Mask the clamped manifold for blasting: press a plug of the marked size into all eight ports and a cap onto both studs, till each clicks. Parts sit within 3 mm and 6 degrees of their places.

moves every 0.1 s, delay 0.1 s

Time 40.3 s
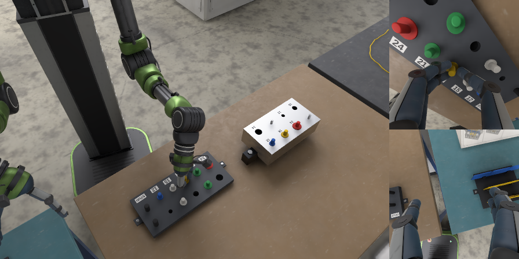C552 R398673315519585450411494455126t500425646i512574647m488574647e344661408 L488714368500600500475500403008t500513645i512488646m488488646e448666459

Lt500496500i500504500m500504500
Lt500495500i500505500m500504500
Lt500499500i500506500m500506500
Lt500497499i500503499m500502499
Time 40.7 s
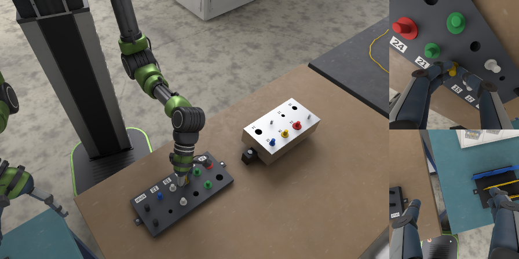C552 R398673315519585450411494455126t500425646i512574647m488574647e344661408 L488714368500600500475500403003t500512646i512491648m488491647e448666459

Lt500494497i500505498m500504498
Li500503498
Lt500492497i500505498m500505498
hold
hold
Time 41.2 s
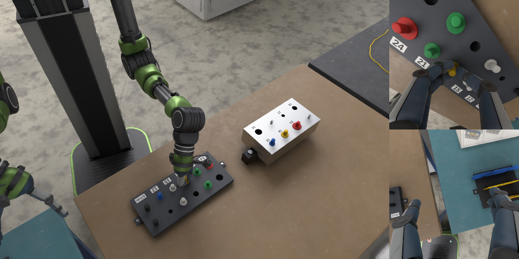C552 R398673315519585450411494455126t500425646i512574647m488574647e344661408 L488714368500600500475500403002t500510645i512491647m488492647e448666459

L501485502
L504471503498499500500
L514457510495498498500
L525452518491498495500
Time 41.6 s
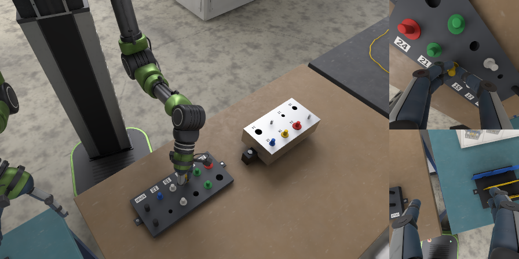C552 R398673315519585450411494455126t500425646i512574647m488574647e344661408 L489709368501600499476499403001t500509645i512491647m488492647e448666459

L536454527487497491500
L543460532484496489500
L547467535483495486500
L550471536484495485500
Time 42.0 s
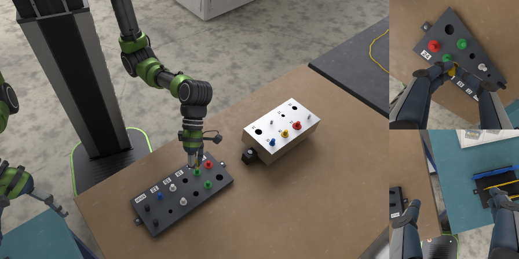C552 R398673315519585450411494455126t500425646i512574647m488574647e344661408 L501695376510598484479486403001t500509645i512491647m488492647e446667467

L552475537487495485500
L554477537491494487500
L555479537495494490500
L556482537499494493500
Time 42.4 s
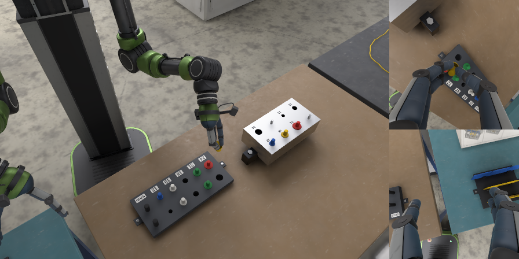C552 R398673315519585450411494455126t500425646i512574647m488574647e344661408 L519687388526592471482475405001t500509645i512491647m488492647e445668472

L557483538501494495500
L558484538502493496500
L557486539503493496500
L557488538503493497500
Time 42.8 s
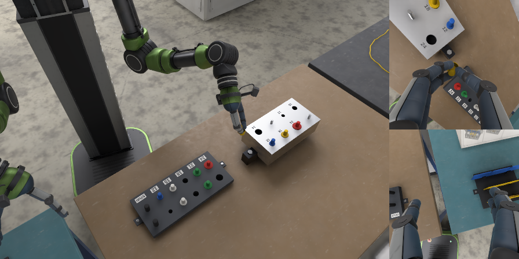C552 R398673315519585450411494455126t500425646i512574647m488574647e344661408 L538681400533591474487477404001t500509645i512491647m488492647e453667469

L558489538504493499500
L559490538506494503500
L559492538508494509500
L558494537510494514500
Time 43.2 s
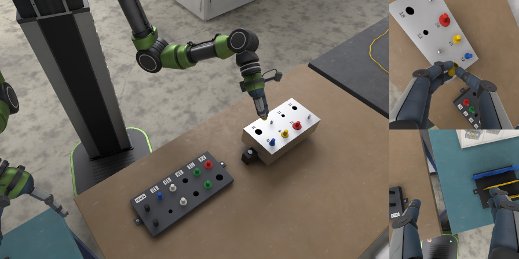C552 R398673315519585450411494455126t500425646i512574647m488574647e344661408 L558678412534592480494481402001t500509645i512491647m488492647e467662467

L557496536511495518500
L556498535511496520500
L555503535509496520500
L553508534508496518500
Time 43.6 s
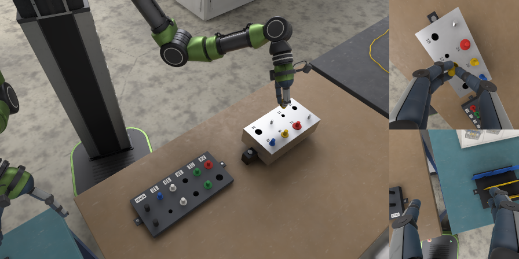C552 R398673315519585450411494455126t500425646i512574647m488574647e344661408 L577678423515599493502493400001t500509645i512491647m488492647e491650465

L540515527505497513500
L524519518503498508500
L510516509
L503509504501499501500
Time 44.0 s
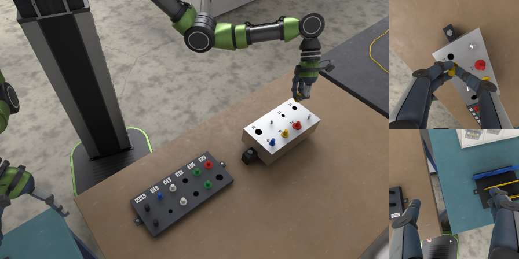C552 R398673315519585450411493455126t500425646i512574647m488574647e344661408 L590684432500600499506499400001t500509645i512491647m488492647e504639466

hold
hold
hold
hold
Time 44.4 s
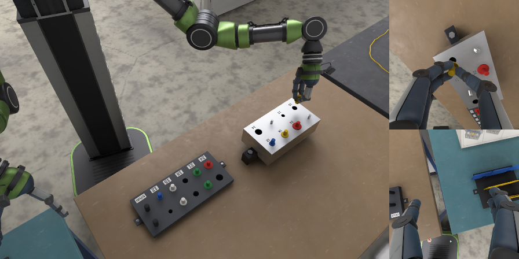C552 R398673315519585450411494455126t500425646i512574647m488574647e344661408 L590685432500600500506500400001t500509645i512491647m488492647e504638466

L498509501
L498517501501500500500
L498521501
L499518501
L498515501
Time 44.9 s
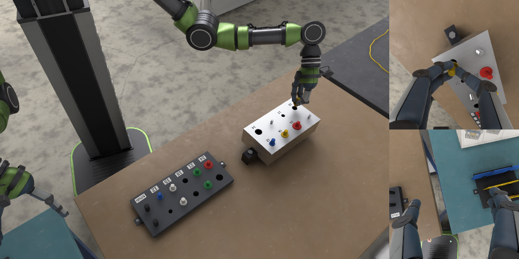C552 R398673315519585450411494455126t500425646i512574647m488574647e344661408 L590691432500600501506501400001t500509645i512491647m488492647e504638465

L499512500
L498508500
hold
hold
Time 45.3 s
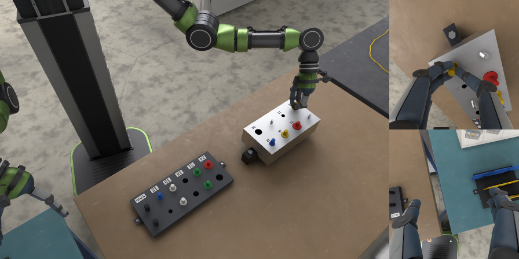C552 R398673315519585450411494455126t500425646i512574647m488574647e344661408 L590695432500600501506501400001t500509645i512491647m488492647e504639465

hold
L499504501t500493497i500507497m500506498
L499507501t500491496i500508497m500507497
L499511501
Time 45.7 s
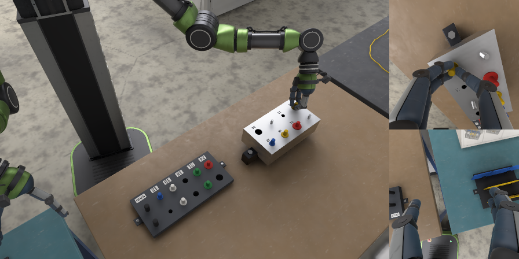C552 R398673315519585450411494455126t500425646i512574647m488574647e344661408 L590695432500600501507501400001t500509645i512491647m488492646e504638465

L499514501
L499515501
L499514501
L499508501
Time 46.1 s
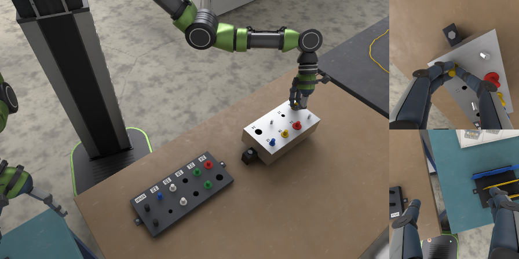C552 R397673315519585450411494455126t500425646i512574647m488574647e344661408 L590695432501600501507501400000t500510645i512492646m488493646e505638465

L499503501
L499498501
L499494501
L499493501
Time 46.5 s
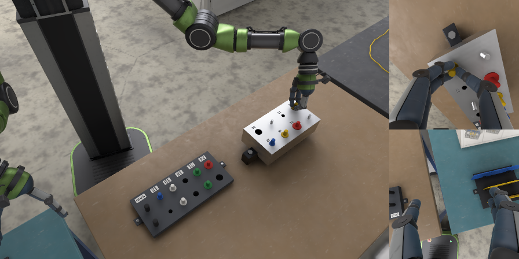C552 R398673315519585450411494455126t500425646i512574647m488574647e344661408 L590695432500600501507501400000t500510645i512492646m488492646e504639465

hold
hold
hold
hold
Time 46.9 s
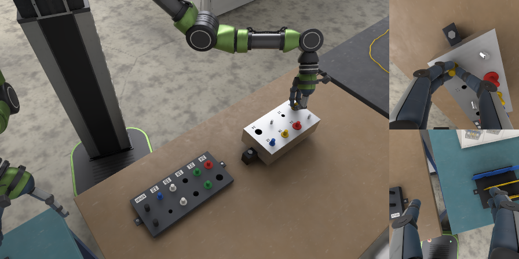C552 R398673315519585450411494455126t500425646i512574647m488574647e344661408 L590695432499600501506501400000t500510645i512492647m488492646e504639465

Lt500492497i500505498m500505498
L499492501t500499499i500499499m500499499
L499482501t500506500i500493500m500493500
L496471499500500499500t500509500i500491500m500491500
L483468491499501497500t500509500i500490500m500492500
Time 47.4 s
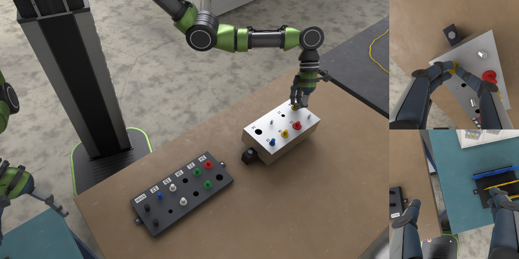C552 R398673315519585450411494455126t500425646i512574647m488574647e344661408 L590690432500600501507501400010t500514645i512488647m488487646e504639465

L468472481498502493500t500505500i500494500m500495500
L454480473495503488500i500498500m500498500
L446487468493503484500
L442493467491504481500
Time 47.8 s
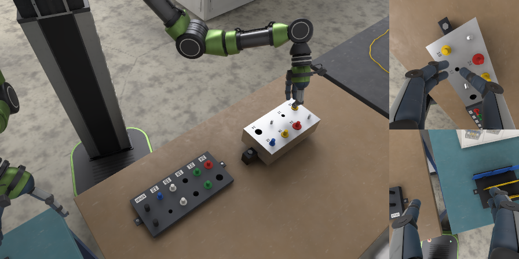C552 R398673315519585450411493455126t500425646i512574647m488574647e344661408 L579683425512599496504496400020t500519645i512482647m488482646e490650465

L441497467490504480500
L440500466489504482500
L439502465489505484500
L439503464491505490500
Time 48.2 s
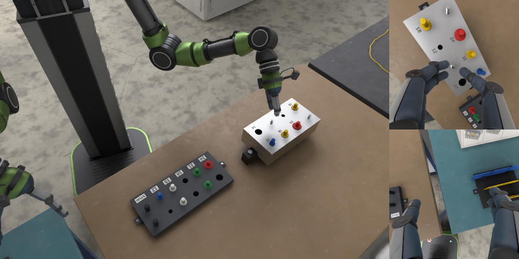C552 R398673315519585450411494455126t500425646i512574647m488574647e344661408 L561682413532593484497484401019t500519645i512483647m488482646e467663467

L439504463493506495500
L440504463495506499500
L440506463496506502500
L441507463496506503500
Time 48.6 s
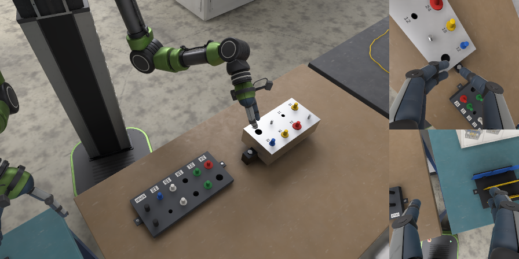C552 R398673315519585450411494455126t500425646i512574647m488574647e344661408 L541684400534591476490478403019t500519645i512483647m488482646e452667469

L441508463497506504500
L441508464497507504500
L442508464497507504500
L441509464497507504500
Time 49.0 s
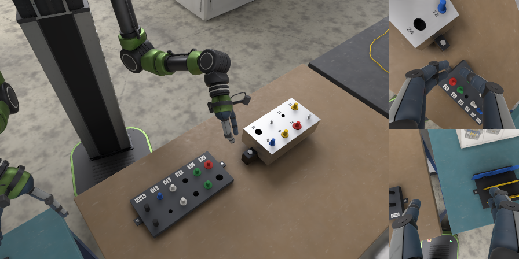C552 R398673315519585450411494455126t500425646i512574647m488574647e344661408 L522686388529591471484475405019t500519645i512483647m488482646e444668472

L442510463497506504500
L442511463499506505500
L443512463501506507500
L443512463507506510500
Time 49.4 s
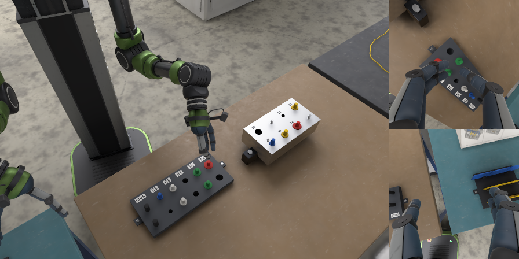C552 R398673315519585450411494455126t500425646i512574647m488574647e344661408 L503690376522592469479473406019t500519645i512483647m488482646e440668473

L444513463512505512500
L445514463516505512500
L445516463518504512500
L446518463518504510500
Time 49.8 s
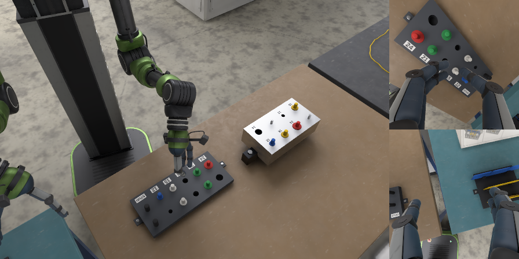C552 R398673315519585450411494455126t500425646i512574647m488574647e344661408 L484695364508598483477485404019t500519645i512483647m488482646e444667463

L448520466517504508500
L459522473512503505500
L471522482507502503500
L484516491
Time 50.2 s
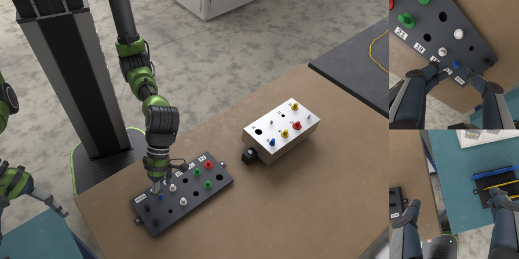C552 R398673315519585450411494455126t500425646i512574647m488574647e344661408 L470703354501600499474499403019t500519645i512483647m488482646e446664452

L493509497
hold
hold
hold
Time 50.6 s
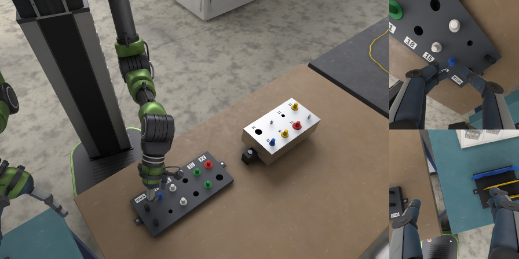C552 R398673315519585450411494455126t500425646i512574647m488574647e344661408 L468705353500600500474500404019t500519645i512483647m488482646e445664451

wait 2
L500511501
L500522501t500497500i500502500m500503500
L500527501501500500500t500497499i500503499m500502499
L500523501t500498500i500502500m500502500
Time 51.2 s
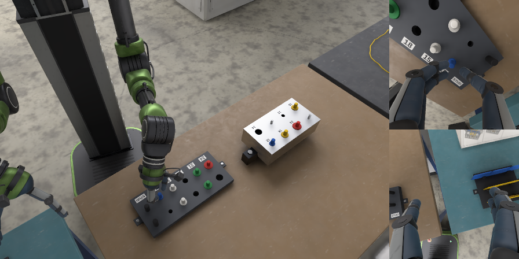C552 R398673315519585450411494455126t500425646i512574647m488574647e344661408 L468709353500600500474500404017t500518645i512483647m488483646e445664452

L500514501t500498499i500502499m500502499
Lt500500501i500500501m500501501
Lt500498500i500502500m500501500
Lm500502501
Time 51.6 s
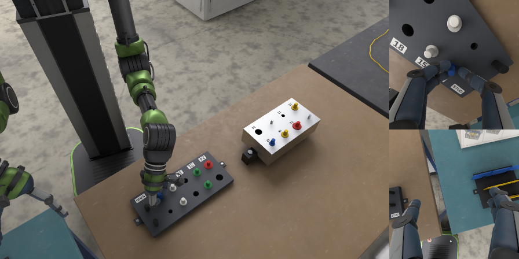C552 R398673315519585450411494455126t500425646i512574647m488574647e344661408 L468714353500600500474500404014t500516645i512485646m488485646e445664452

Lt500496500i500505500m500505500
Lt500496500i500505500
Lt500496500m500505500
Lt500496500i500505500m500505500
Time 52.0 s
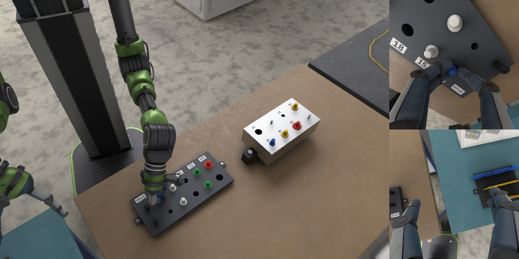C552 R398673315519585450411494455126t500425646i512574647m488574647e344661408 L468714353500600500474500404006t500512645i512489647m488489647e445664452

Lt500501500i500505500m500505500
Lt500499499i500501499m500502499
Lt500496498i500503498m500503498
Lt500494498i500503498m500504498
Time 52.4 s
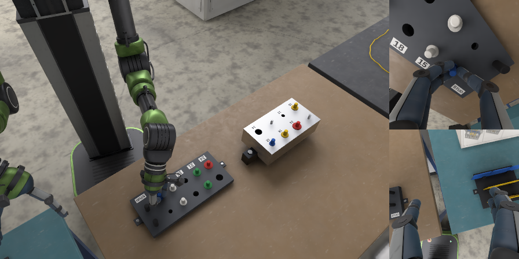C552 R398673315519585450411494455126t500425646i512574647m488574647e344661408 L468714353500600500474500404004t500512645i512491646m488491647e445664452

hold
hold
L502486502499500500500
L506472505498500500500
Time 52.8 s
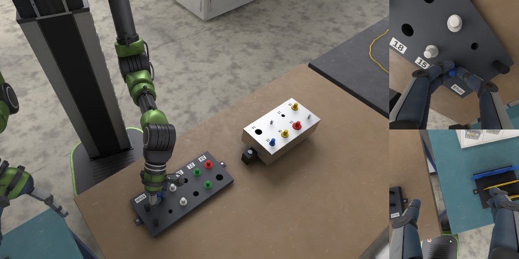C552 R398673315519585450411494455126t500425646i512574647m488574647e344661408 L468714353500600500474500404002t500511645i512491646m488491647e445664452

L519462514494499498500
L533460524490498496500
L544463533485497494500
L550468537482497491500
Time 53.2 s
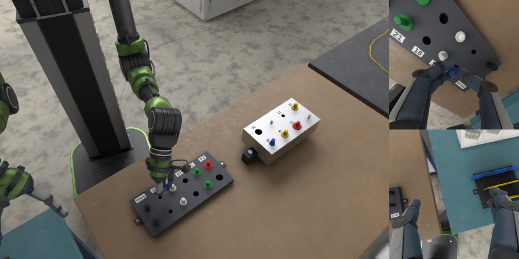C552 R398673315519585450411494455126t500425646i512574647m488574647e344661408 L477701359504599490475492403002t500510645i512491646m488491647e445666459

L553472539480496489500
L555475540481496487500
L556478540485495488500
L557479540490495489500
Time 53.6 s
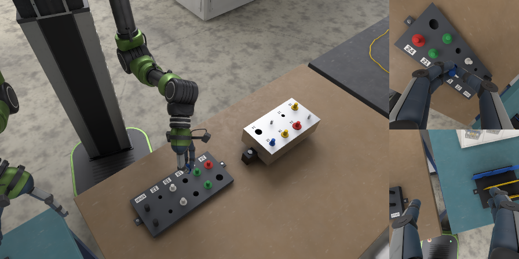C552 R398673315519585450411494455126t500425646i512574647m488574647e344661408 L496693371516594470477474406002t500510645i512491646m488491647e441668471

L558481539496495491500
L559482539500495493500
L559483539502494494500
L559483540503494495500
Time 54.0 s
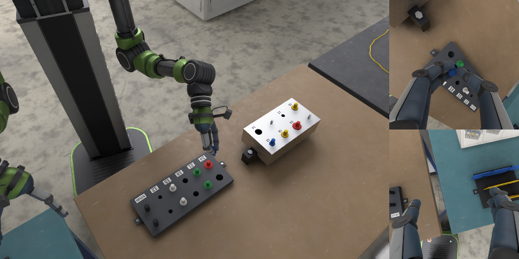C552 R398673315519585450411494455126t500425646i512574647m488574647e344661408 L513688382525591468480472406002t500510645i512491646m488491647e442668473

L559484540503494495500
L560485541504494496500
L560487540505494498500
L560488540507494500500
